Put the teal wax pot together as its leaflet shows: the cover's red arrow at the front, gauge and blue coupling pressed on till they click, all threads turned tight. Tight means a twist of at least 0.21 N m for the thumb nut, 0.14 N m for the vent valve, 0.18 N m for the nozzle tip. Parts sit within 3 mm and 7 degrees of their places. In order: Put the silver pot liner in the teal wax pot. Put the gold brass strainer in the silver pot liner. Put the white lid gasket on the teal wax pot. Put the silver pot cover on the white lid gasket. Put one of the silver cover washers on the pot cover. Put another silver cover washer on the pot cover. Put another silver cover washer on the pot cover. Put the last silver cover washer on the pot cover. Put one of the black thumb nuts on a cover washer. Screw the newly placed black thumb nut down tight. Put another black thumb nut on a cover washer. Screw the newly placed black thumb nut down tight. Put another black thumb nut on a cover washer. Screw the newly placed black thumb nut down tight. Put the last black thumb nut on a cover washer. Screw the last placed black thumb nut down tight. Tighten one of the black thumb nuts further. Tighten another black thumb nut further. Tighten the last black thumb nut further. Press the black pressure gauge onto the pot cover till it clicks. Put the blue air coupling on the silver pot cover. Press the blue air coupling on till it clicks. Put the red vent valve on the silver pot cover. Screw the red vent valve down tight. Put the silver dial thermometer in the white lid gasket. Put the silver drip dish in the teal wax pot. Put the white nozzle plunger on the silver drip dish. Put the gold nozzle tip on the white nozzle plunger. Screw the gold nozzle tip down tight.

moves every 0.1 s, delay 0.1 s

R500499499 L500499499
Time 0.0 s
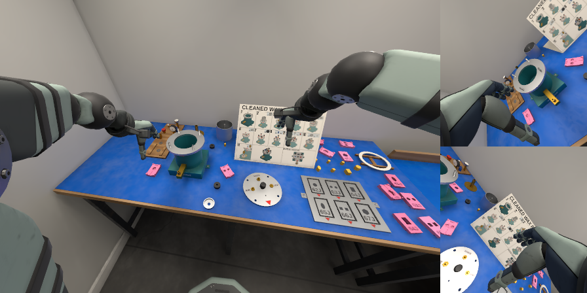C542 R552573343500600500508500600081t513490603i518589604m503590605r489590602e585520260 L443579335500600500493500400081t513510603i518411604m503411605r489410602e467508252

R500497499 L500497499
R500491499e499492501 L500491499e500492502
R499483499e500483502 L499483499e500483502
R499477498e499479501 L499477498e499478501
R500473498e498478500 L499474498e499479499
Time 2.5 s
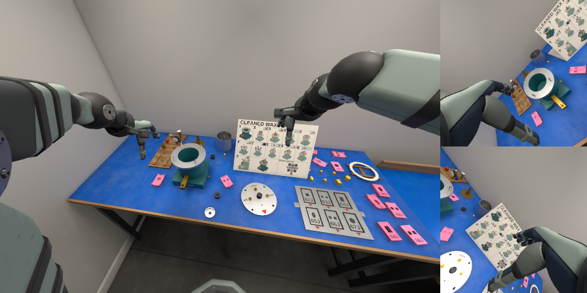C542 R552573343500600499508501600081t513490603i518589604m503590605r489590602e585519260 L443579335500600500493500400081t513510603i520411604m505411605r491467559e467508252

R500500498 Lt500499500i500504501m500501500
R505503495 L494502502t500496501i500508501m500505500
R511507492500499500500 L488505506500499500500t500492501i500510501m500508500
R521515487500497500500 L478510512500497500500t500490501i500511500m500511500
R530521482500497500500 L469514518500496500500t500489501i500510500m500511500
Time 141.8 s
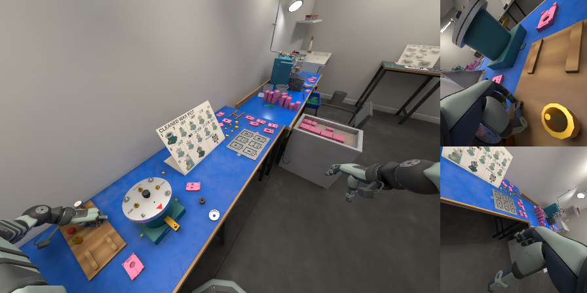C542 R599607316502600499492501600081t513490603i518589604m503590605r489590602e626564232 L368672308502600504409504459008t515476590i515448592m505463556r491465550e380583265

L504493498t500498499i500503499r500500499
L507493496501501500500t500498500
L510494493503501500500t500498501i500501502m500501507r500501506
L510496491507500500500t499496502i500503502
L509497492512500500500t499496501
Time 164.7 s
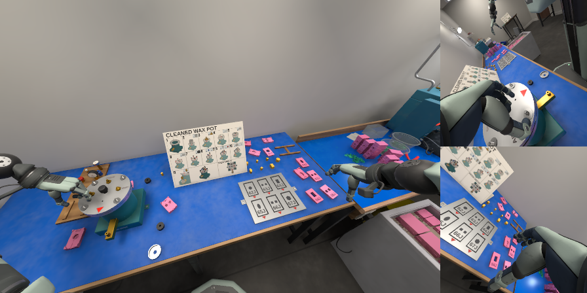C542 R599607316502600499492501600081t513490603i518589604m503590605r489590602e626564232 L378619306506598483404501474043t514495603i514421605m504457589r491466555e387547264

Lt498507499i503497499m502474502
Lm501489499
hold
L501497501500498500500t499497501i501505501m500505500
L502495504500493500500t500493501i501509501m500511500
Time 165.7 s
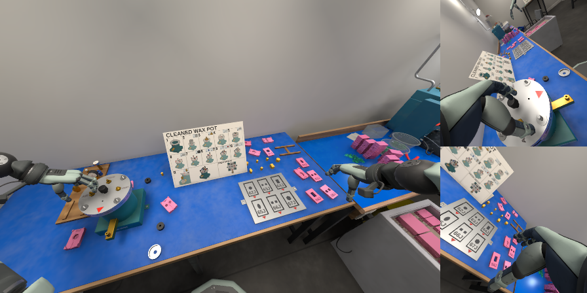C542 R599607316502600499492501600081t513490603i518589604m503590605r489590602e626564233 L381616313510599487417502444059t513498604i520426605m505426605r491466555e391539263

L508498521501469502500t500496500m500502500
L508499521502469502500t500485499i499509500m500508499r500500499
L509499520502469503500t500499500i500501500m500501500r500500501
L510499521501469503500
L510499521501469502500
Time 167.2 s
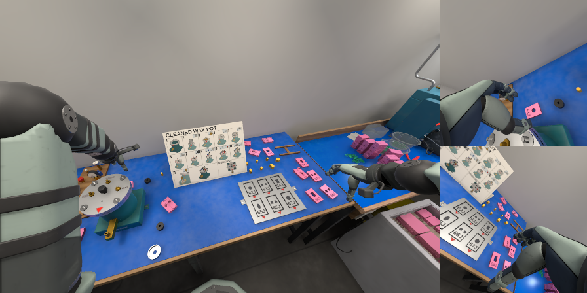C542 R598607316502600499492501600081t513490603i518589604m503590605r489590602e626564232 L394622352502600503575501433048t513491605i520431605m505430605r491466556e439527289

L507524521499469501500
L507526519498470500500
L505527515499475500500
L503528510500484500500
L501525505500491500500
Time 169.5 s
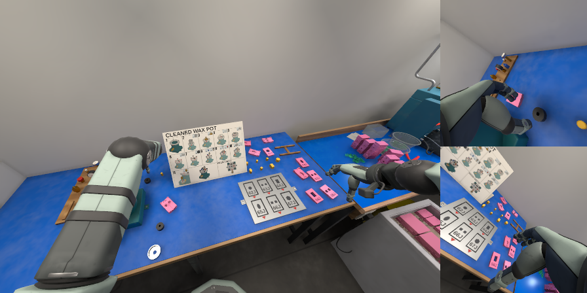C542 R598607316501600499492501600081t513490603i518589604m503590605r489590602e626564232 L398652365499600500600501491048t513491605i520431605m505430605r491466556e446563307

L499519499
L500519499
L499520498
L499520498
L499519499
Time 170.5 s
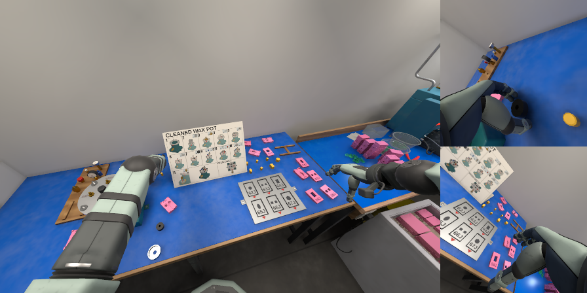C542 R598607316501600499492501600081t513490603i518589604m503590605r489590602e626564232 L399671365499600499600501490048t513491605i520431605m505430605r491466556e444580308

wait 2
L499500499t500498500i500502500m500502500
Lt500495500i500505500m500505500
hold
Lt500495500i500505500m500505500
Lt500496500i500505500m500505500
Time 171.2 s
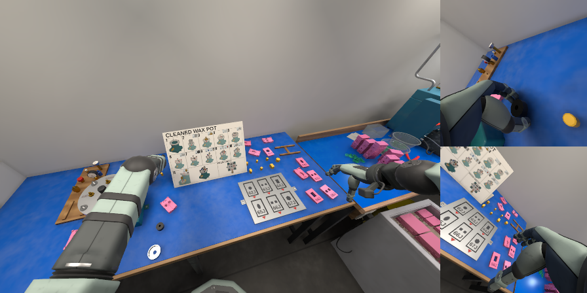C542 R598607316501600499492501600081t513490603i518589604m503590605r489590602e626564232 L398671365499600500600501490040t513487605i520435605m505435605r491466556e444581308

Lt500496500i500505500m500505500
L500499499t500496500i500505500m500505500
Lt500496500i500505500m500505500
Lt500496500i500505500m500505500
Lt500495500i500505500m500505500
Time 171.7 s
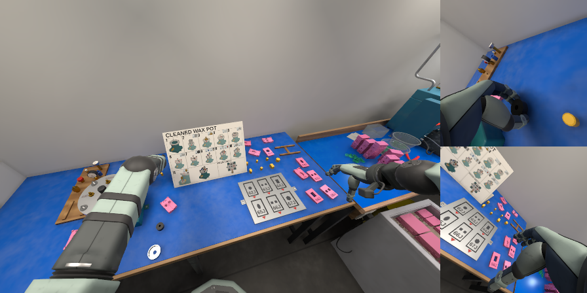C542 R598607316501600499492501600081t513490603i518589604m503590605r489590602e626564232 L399671365499600500600501490028t513482605i520442605m505442605r491466556e444580308

Lt500497499i500502499m500501499
Lt500490497i499504498m500503498r500500498
Lt501483495i499507497m500506497
Lt502481495i499509498m500508497r500500497
hold
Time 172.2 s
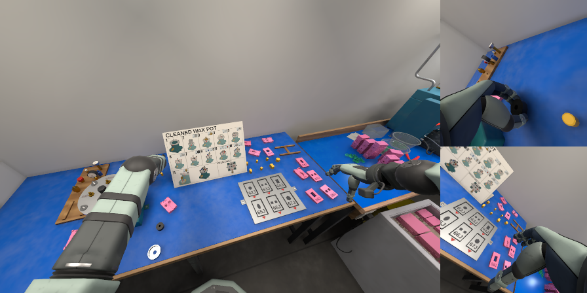C542 R598607316501600499492501600081t513490603i518589604m503590605r489590602e626564232 L399671365499600500600501490024t513480604i520443605m505443605r491466554e444580308

Lr500500498
Li498510497r500500498
L499496499m499508497r500500498
L499491499
L500482499r500500498
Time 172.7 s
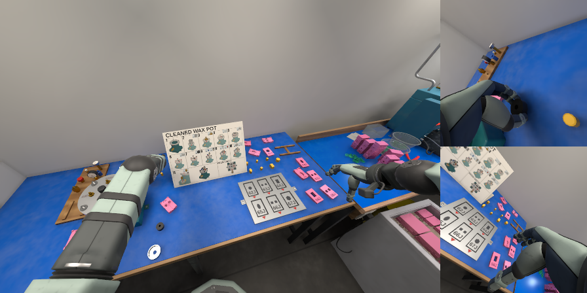C542 R598607316501600499492501600081t513490603i518589604m503590605r489590602e626564232 L399670365499600500600501490024t513480604i520444605m505443605r491466551e444580308

L500474499
L500464499
L500457498m500507498r500499498
L499453498
L498452498500499500500
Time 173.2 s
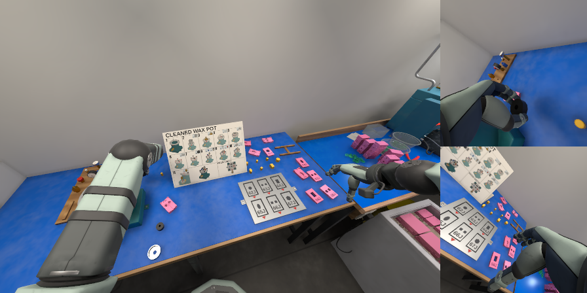C542 R598607316501600499492501600081t513490603i518589604m503590605r489590602e626564232 L399652365499600500600501491024t513480604i520444605m505444605r491465549e445565307

L494455493499497500500
L489458486499494500500r500499499
L482463479500491500500
L476468473500488500500e495476489
L473472470500486500500
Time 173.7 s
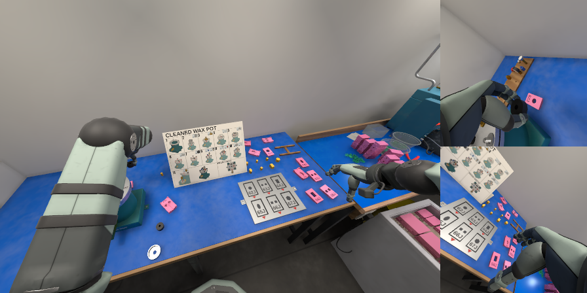C542 R598607316501600499492501600081t513490603i518589604m503590605r489590602e626564232 L392629358499600500600501502024t513480604i520444605m505444605r491464547e445547302

L472475468500486500500
L470481466500485500500
L470487465500484500500
L471493466500485500500
L474499470499487500500
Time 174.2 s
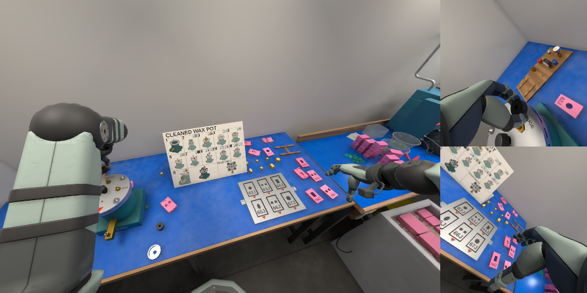C542 R598607316501600499492501600081t513490603i518589604m503590605r489590602e626564232 L377618340499600500595501530024t513480604i520444605m505444605r491464547e438537296

L482503480499491500500
L490504488500495500500
L496503494500498500500
hold
hold
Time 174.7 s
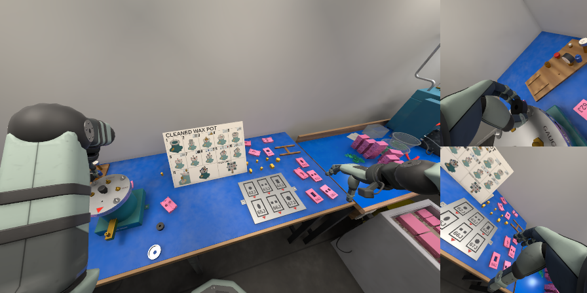C542 R598607316502600499492501600081t513490603i518589604m503590605r489590602e626564232 L370619332499600499591501542024t513480604i520444605m505444605r491464547e433536294

hold
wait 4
L500502499
L499504499
L498505498
L499505498501500500500
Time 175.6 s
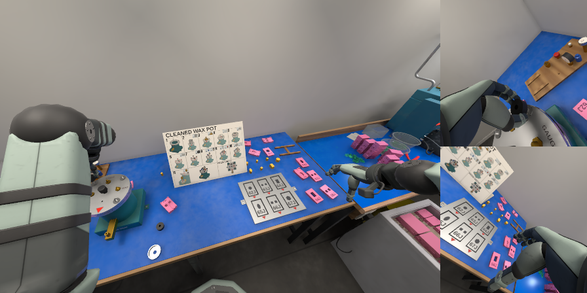C542 R598607316502600499492501600081t513490603i518589604m503590605r489590602e626564232 L370620332499600499591501542024t513480604i520444605m505444605r491464547e433537295

L499505499
L499505499
L500505499
L500503499
hold
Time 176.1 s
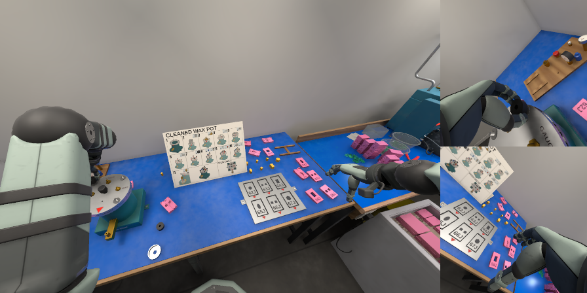C542 R598607316502600499492501600081t513490603i518589604m503590605r489590602e626564232 L370623332499600500591501542024t513480604i520443605m505443605r491464547e432538295

hold
L501500501500522500500
L501500501499544500500
L502500500500552500500
L502500500500553500500
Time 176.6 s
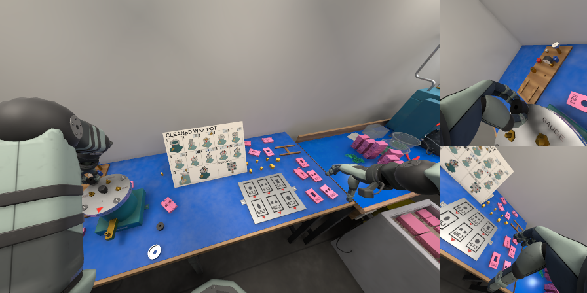C542 R598607316502600499492501600081t513490603i518589604m503590605r489590602e626564232 L370624332499600499600501501024t512479604i519443605m504443605r491464547e432532292

L502500500500553499500
L502500500500552499500e472489476
L502500499500553499500
L502500499500552500500
L501500499501551499500
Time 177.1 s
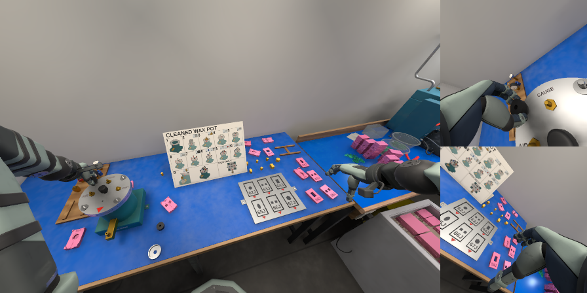C542 R599607316502600499492501600081t513490603i518589604m503590605r489590602e626564233 L371624332499600500555500416024t512479604i519443605m504443605r491464547e419524278

L501500498500552499500
L501500498500552499500
L501499499500552499500
L501499499501552499500
L501499498501548500500
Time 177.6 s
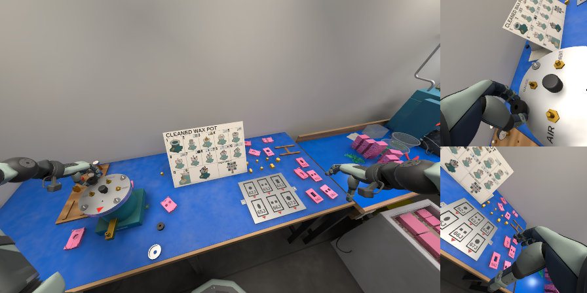C542 R599607316502600499492501600081t513490603i518589604m503590605r489590602e627564233 L371624332500600500460500409024t513480604i519443605m504444605r491464547e399535271

L500499497500530500500
L500499497500510500500
hold
hold
Lt500488497i499508498m500506498
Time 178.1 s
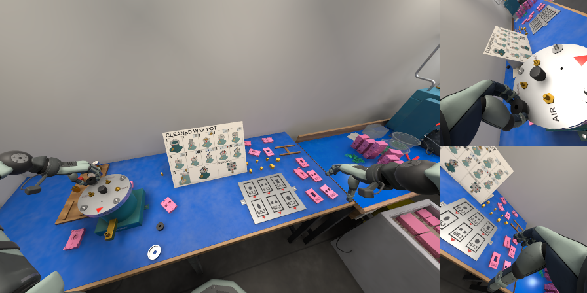C542 R599607316502600499492501600081t513490603i518589604m503590605r489590602e626564232 L371624331500600500428500430024t513479604i520443605m504443605r491464547e390548271

Lt500496499i500503499m500502499
Lt500501500i500499500m500500499
Lm500499500
Lt501501500
Lt501501500i499500500
Lt500503500i500498500m500498500
Lt500507500i500494500m500493500r500501502
Lt499510500i501489499m501488499r500502505
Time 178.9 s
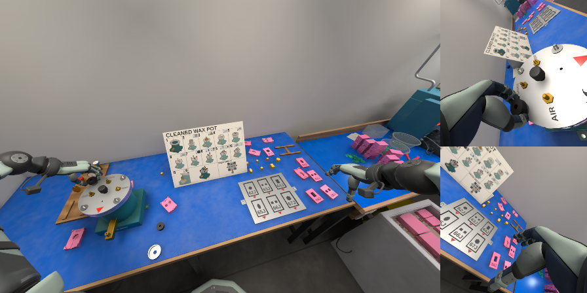C542 R599607316502600499492501600081t513490603i518589604m503590605r489590602e626564232 L371624331500600500429500430030t513482604i519439605m504440605r491464547e390548271

Lt499512500i500488500m501485499r500502506
Lt500512500i500488500m501488500r500501505
Lt500509500i500492500m500492500r500500504
Lt500506500
Lm500499500
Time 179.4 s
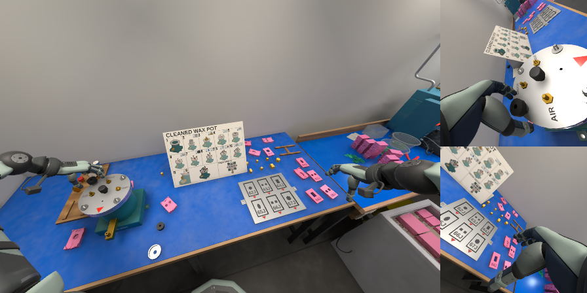C542 R599607316502600499492501600081t513490603i518589604m503590605r489590602e626564232 L371624331500600500429500430061t513497604i520424605m505423605r491466554e390548271

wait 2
L501499500
L505498505
L510497510
L511497511
L509499509
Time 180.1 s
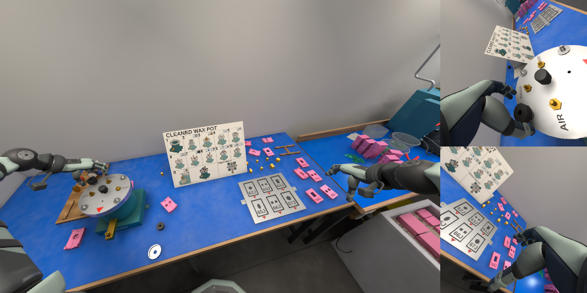C542 R599607316502600499492501600081t513490603i518589604m503590605r489590602e626564232 L374623335500600500429500430064t512499604i520423605m505422605r491466555e391547273

L504499508
L500498510
L501499512t499494501
L505499512t498492501
L510499509t499491501
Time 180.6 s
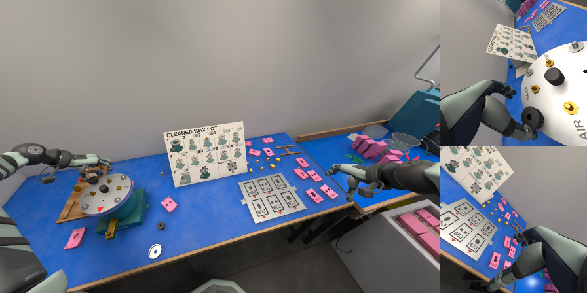C542 R599607317502600499492501600081t513490603i518589604m503590605r489590602e627564233 L375624340500600499429500429070t512505604i520423605m505422605r491466555e392550275

L514498505t502490501
L515498500t504489501
L514498494500500500500t507491501
L510499489t508495501
L506500487t508500501
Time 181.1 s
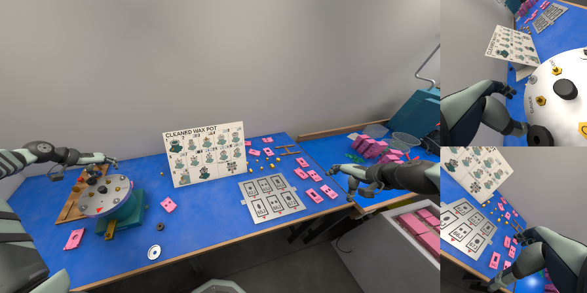C542 R599607316502600499492501600081t513490603i518589604m503590605r489590602e626564232 L380623341500600500429500430057t509492604i520423605m505422605r491466555e395547276

L500500487t505504500
L496500488t503506500
L491500490t501508500
L488500493t498509499
L487501498t495511499
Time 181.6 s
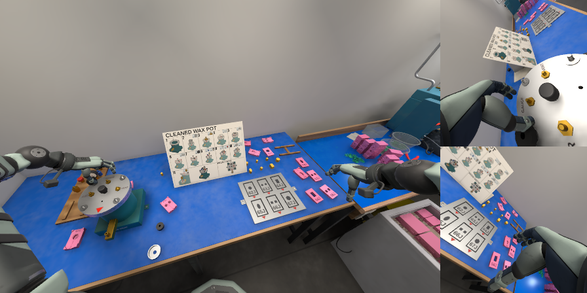C542 R598607316501600499492501600081t513490603i518589604m503590605r489590602e626564232 L379623336500600500429500429056t520491605i520423605m505422605r491466555e395543275

L487500503t492511499
L488500507t491510499
L492500511
L498499512t488500500
L503498512t488496500
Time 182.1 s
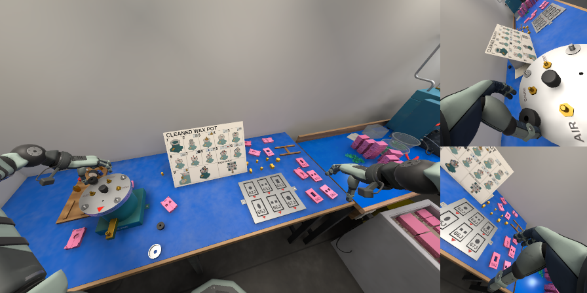C542 R599607317502600499492501600081t513490603i518589604m503590605r489590602e627564233 L375624339500600499429499429072t518508603i520423605m505422605r491466555e392549275

L509499509t490492500
L512499505t495491500
L514498501t500491501
L513498496t504493501
L510499491t507495501
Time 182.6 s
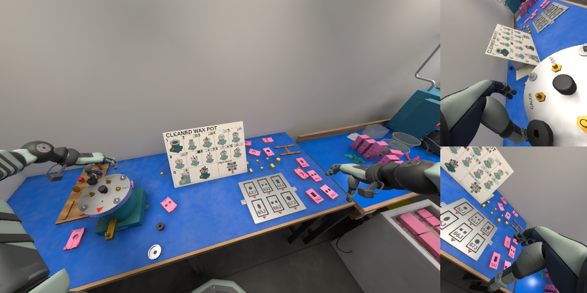C542 R599607316502600499492501600081t513490603i518589604m503590605r489590602e627564232 L379624342500600500429500430065t502500603i520423605m505422605r491466555e394548277

L507499488t510497501
L502500485t512501501
L497500485t512506501
L492501487t511510501
L487502491t507514500
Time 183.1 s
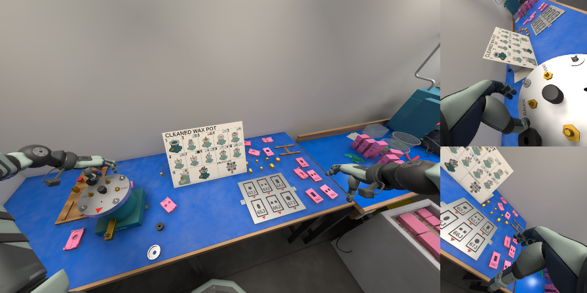C542 R598607316501600499492501600081t513490603i518589604m503590605r489590602e626564232 L380623337500600500429500430053t514488604i520423605m505422605r491466555e395543275

L485502497t502515500
L486501503t496514499
L489501507t495510499
L493499510
L499499511t493500500
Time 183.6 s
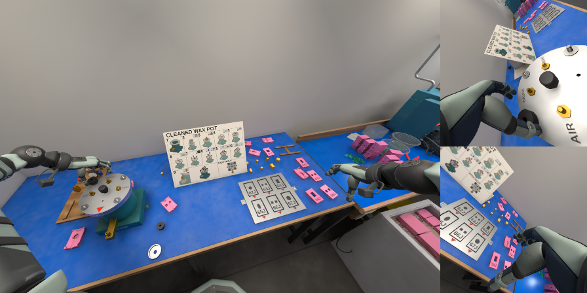C542 R599607316502600499492501600081t513490603i518589604m503590605r489590602e626564233 L375624338500600499429500429072t521507603i520423605m505422605r491466555e393548275

L504499511t491497501
L509498509t490493501
L513498507t492490501
L515499503t497487501
L515499497t503488502
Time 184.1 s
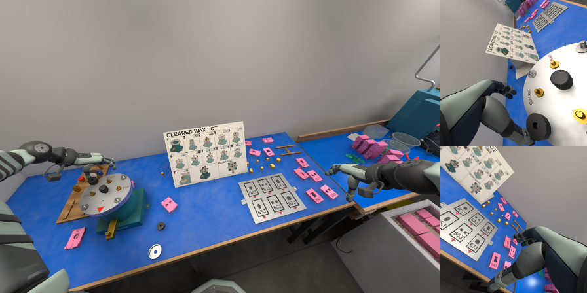C542 R599607316502600499492501600081t513490603i518589604m503590605r489590602e627563233 L378624342500600499429499430071t505506603i520423605m505422605r491466555e394550276

L512498491t507491501
L508499487t510494502
L502500485t511499501
L496500485t511504501
L491501488t509508500
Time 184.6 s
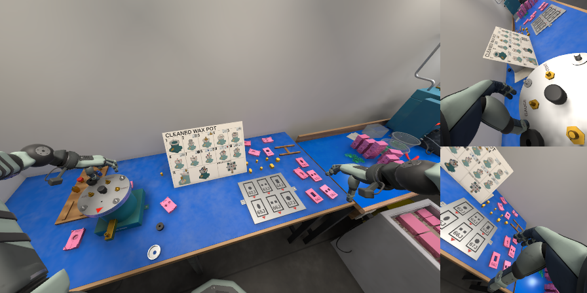C542 R598607316501600499492501600081t513490603i518589604m503590605r489590602e626564232 L381623338500600500429500430053t510488605i520423605m505422605r491466555e396544276

L487501492t505511500
L486501498t500513499
L486501503t495514499
L488501507t494513499
L492500510t490509499
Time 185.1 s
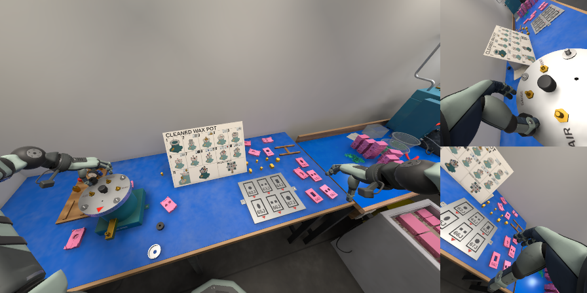C542 R598607316501600499492501600081t513490603i518589604m503590605r489590602e626564233 L376624337500600499429499429065t524500604i520423605m505422605r491466555e393546275

L498500512t489502500
L503499512t490498500
L509498509t489493501
L513498506t492490501
L515499502t497489501
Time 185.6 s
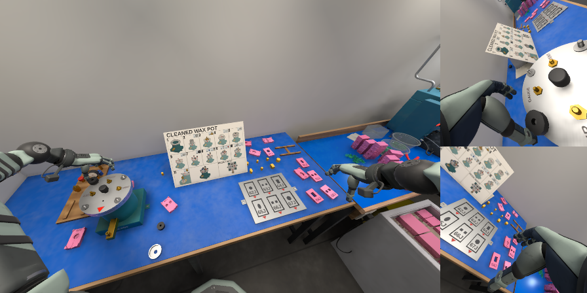C542 R599607316502600499492501600081t513490603i518589604m503590605r489590602e627563233 L377624342500600499429499430073t508508603i520423605m505422605r491466555e393550276

L515499497t502490501
L511498491t507492501
L507499487t510495502
L502500485t512500502
L497500485t512504501
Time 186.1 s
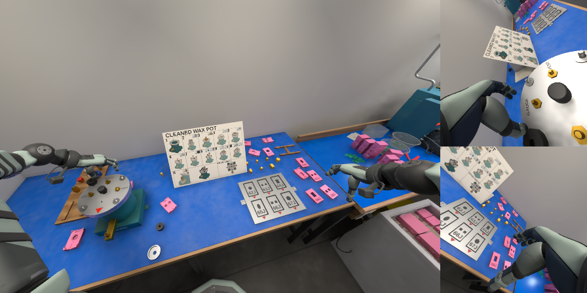C542 R598607316502600499492501600081t513490603i518589604m503590605r489590602e626564232 L381624339500600500428500430055t505490604i520423605m505422605r491466555e395545276

L491501488t510509500
L487502492t506512500
L486502497t501515499
L486501502t496515499
L488501507t494514499
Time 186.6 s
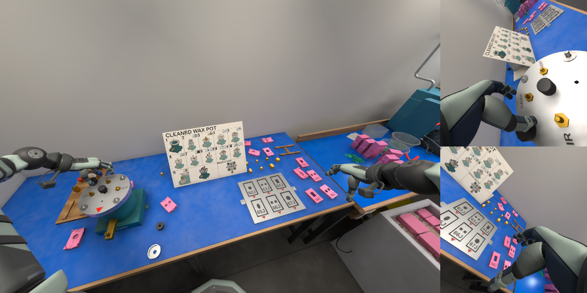C542 R598607316501600499492501600081t513490603i518589604m503590605r489590602e626564233 L377624336500600499429500430059t524495605i520423605m505422605r491466555e393545275

L491500510t492511499
L496499512t488506499
L501498513t486500500
L503494512t485494501
L503488510t485490502
